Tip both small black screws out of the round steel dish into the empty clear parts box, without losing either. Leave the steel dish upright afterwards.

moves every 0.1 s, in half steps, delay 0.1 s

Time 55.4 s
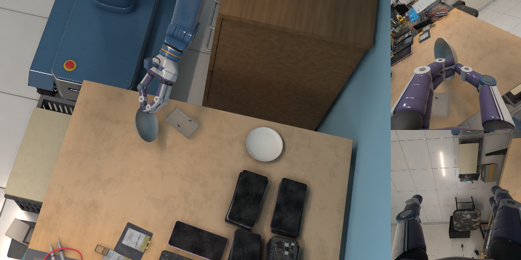C567 R357793428500600500598500479126t500425646i512574647m488574647e374707508 L488864418462556427435541564000t500505643i512491646m488491646e514749468

L449502475497498461500
L451502476497498461500
L452502478497498461500
L455504476497500461500
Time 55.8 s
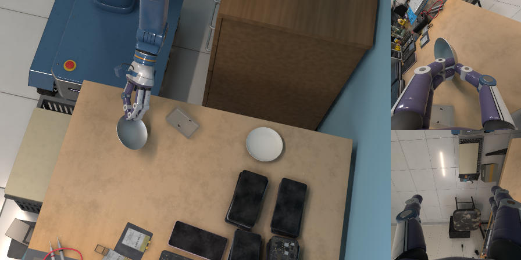C567 R357793428500600500598500479126t500425646i512574647m488574647e374707508 L478866412480563425449559563000t500506644i512492646m488491646e491747467

L455506476497500461500
L457508476497498461500
L458510479497498463500
L460516479497498463500
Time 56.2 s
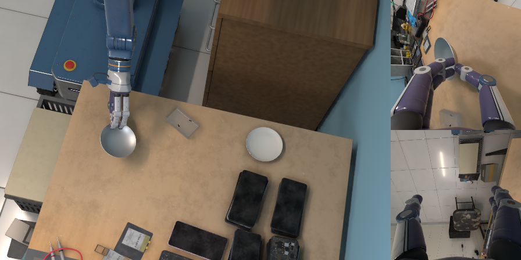C567 R357793428500600500598500479126t500425646i512574647m488574647e374707508 L469868407498564424467572561000t500506644i512492646m488491646e473750471

L466524482497498463500
L473530487498498469500
L483530492499498480500
L492530497500498488500
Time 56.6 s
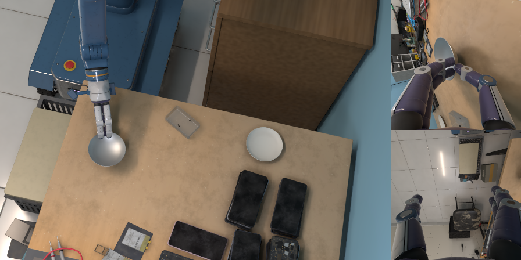C567 R357793428500600500598500479126t500425646i512574647m488574647e374707508 L462873402513562423484578560000t500506644i512492646m488491646e464760474

L500526502499500494500
L503520506
L505510507
L503504504
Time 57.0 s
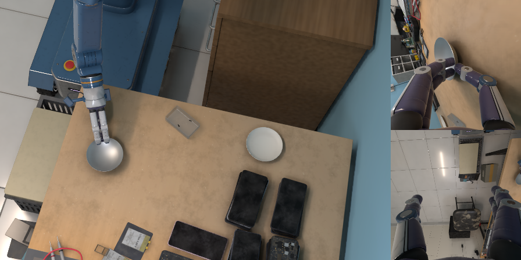C567 R357793428500600500598500479126t500425646i512574647m488574647e374707508 L461879402516561422487579560000t500506644i512492646m488491646e464766475

hold
hold
L503494504t500480488i500520489m500521489
L504492502t500493497i500507497m500508497
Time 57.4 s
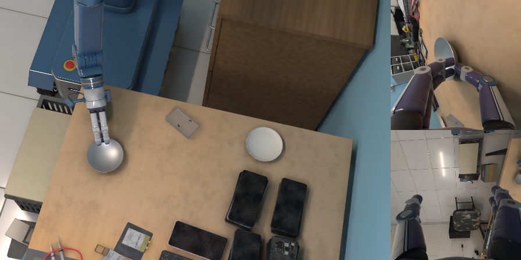C567 R357793428500600500598500479126t500425646i512574647m488574647e374707508 L461879402516561423487579560000t500506644i512492646m488491646e465766475

L504490500t500501500i500499500m500499500
L504490502t500503500i500497500m500497500
L501486508t500505500i500495500m500495500
L500478516t500519500i500483499m500483499
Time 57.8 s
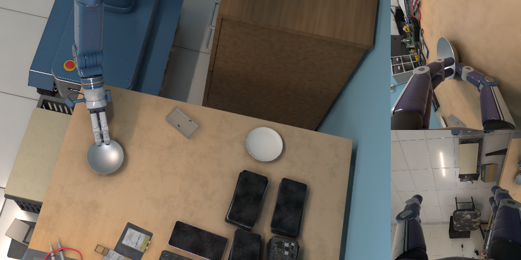C567 R357793428500600500598500479126t500425646i512574647m488574647e374707508 L462878401516561422487579560004t500509644i512488646m488488647e464764474

L499464526t500533500i500472500m500472499
L500452534t500527501i500476500m500477500
L509436537t500516500i500485500
L520426537t500504500i500495500
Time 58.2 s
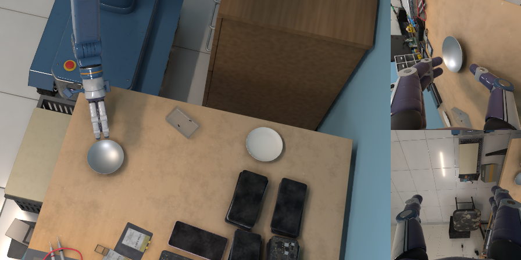C567 R357793428500600501598500479126t500425646i512574647m488574647e374707508 L462869407516561422487579560058t500538645i512464646m488464646e461754476

L531426530
L538436521
L535452510
L528466505
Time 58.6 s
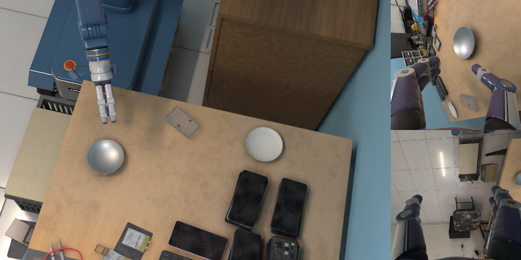C567 R357793428500600500598500479126t500425646i512574647m488574647e374707508 L468855411515561422487579560060t500539645i512462646m488462646e462739477

L516484504
hold
hold
hold
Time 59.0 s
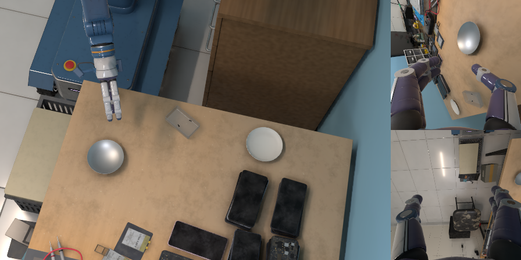C567 R357793428500600500598500479126t500425646i512574647m488574647e374707508 L470854411516561422487579560060t500539645i512462646m488462646e463737477

hold
hold
hold
hold
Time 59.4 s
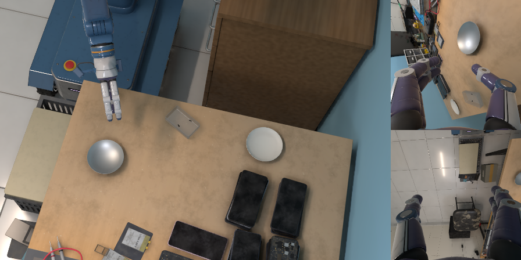C567 R357793428500600500598500479126t500425646i512574647m488574647e374707508 L470854411516561422487579560060t500539645i512462646m488462646e463738477

hold
hold
hold
hold
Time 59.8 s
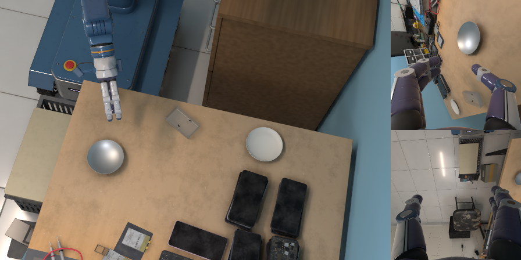C567 R357793428500600500598500479126t500425646i512574647m488574647e374707508 L470854411516561422487579560060t500539645i512462646m488462646e463738477

hold
hold
hold
hold
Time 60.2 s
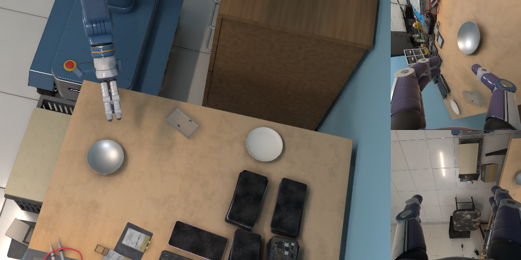C567 R357793428500600500598500479126t500425646i512574647m488574647e374707508 L470854411516561422487579560060t500539645i512462646m488462646e463738477

hold
hold
hold
hold
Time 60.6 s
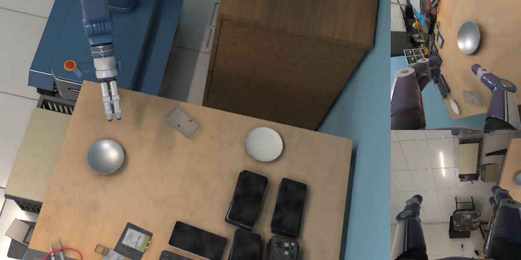C567 R357793428500600500598500479126t500425646i512574647m488574647e374707508 L470854411516561422487579560060t500539645i512462646m488462646e463738477

done
